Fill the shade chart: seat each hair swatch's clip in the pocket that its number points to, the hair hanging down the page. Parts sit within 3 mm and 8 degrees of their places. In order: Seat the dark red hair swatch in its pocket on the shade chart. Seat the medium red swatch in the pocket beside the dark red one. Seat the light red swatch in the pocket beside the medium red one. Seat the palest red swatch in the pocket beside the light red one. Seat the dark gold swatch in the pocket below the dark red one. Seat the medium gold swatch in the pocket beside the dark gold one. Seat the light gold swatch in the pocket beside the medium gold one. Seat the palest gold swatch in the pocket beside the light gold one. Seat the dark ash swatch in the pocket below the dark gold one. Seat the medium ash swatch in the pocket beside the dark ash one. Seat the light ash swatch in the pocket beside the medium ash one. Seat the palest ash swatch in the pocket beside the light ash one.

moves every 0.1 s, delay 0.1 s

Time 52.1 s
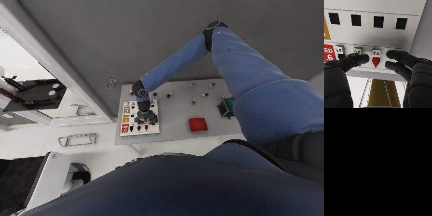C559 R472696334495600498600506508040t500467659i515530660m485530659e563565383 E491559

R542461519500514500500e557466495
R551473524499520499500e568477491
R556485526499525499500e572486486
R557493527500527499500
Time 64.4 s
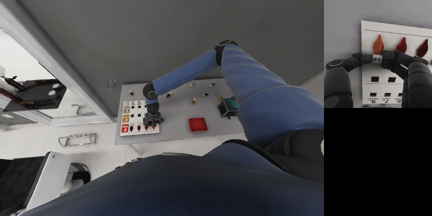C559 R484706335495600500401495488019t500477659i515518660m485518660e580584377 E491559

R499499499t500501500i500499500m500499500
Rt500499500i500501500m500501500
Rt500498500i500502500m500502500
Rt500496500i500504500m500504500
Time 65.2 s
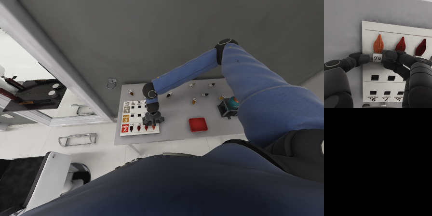C559 R484703335495600500401495488035t500469659i515527660m485528660e580583377 E491559

R513470529500507499500
R520479543500513499500e536476497
R524491552500517499500e538482494
R525497556500519499500
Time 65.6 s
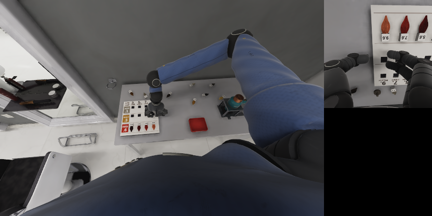C559 R491693350496600500400496502041t500467659i515531660m485531660e589573378 E491559

R526499556500519499500
R525499556500519499500
R525498555500519499500e522493493
R525498555500519498500e517492495
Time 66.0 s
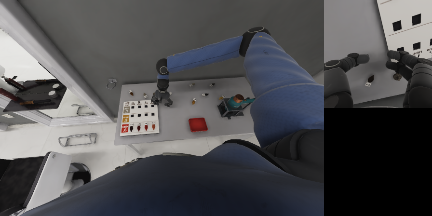C559 R502693375497600500405498531041t500468659i515531660m485531660e603569374 E491559

R525498556501519499500e514496495
R525500554501518499500e513499495
R525503553500518499500e507501497
R520512544500514499500
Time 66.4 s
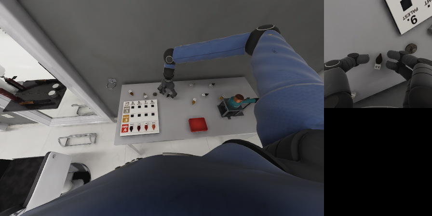C559 R514693399499600500418500557041t500468659i515531660m485531660e609566372 E491559

R515522533501509499500
R508524518
R502519506
R499511499
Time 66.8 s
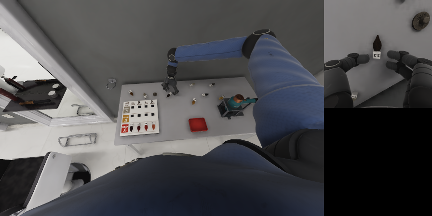C559 R520702412500600499425501566041t500468659i515531660m485531660e609570371 E491559

R499502498
hold
hold
hold
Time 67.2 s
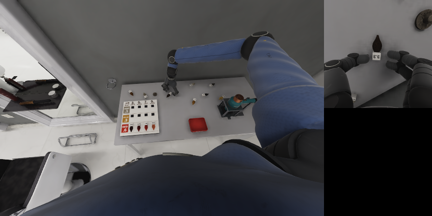C559 R520704412500600500424500566041t500468659i515531660m485531660e608572371 E491559

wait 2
R498498498
hold
R499499499
hold
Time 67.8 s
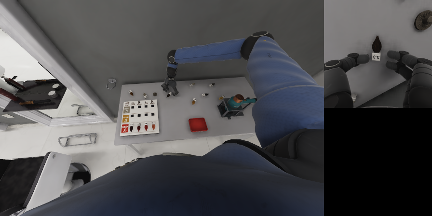C559 R520704412500600500424500565041t500468659i515531660m485531660e608572371 E491559

hold
R502504500t500506500i500495500m500495500
R504510500
R504512500t500505500i500495500m500495500
R501509499t500503500i500495500m500495500
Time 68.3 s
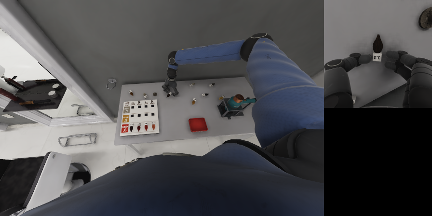C559 R521707412500600500424500565032t500473659i515527660m485527660e608574371 E491559

R499504499i500495500m500495500
Rt500502500i500495500m500495500
Rt500503500i500495500m500495500
Rt500504500i500495500m500495500
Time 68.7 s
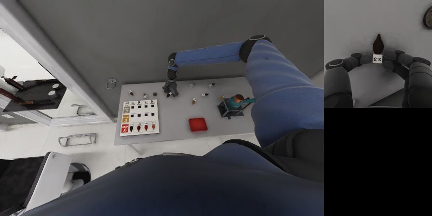C559 R521709412500600500424500565024t500475659i515521660m485521660e608575371 E491559

Rt500504500i500495500m500495500
Rt500500499i500499499m500499499
R499497499t500502497i500498498m500498498e499497501
R499488498
R497477497500499500500t500504498i500497499m500497499
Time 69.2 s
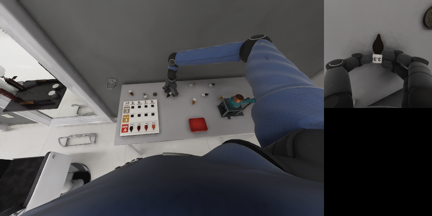C559 R521709412500600500424500565021t500476659i515519660m485519660e608574371 E491559

R488465491500497500500
R476459482500494500500
R462469472499490500500e480485510
R452485465499486499500
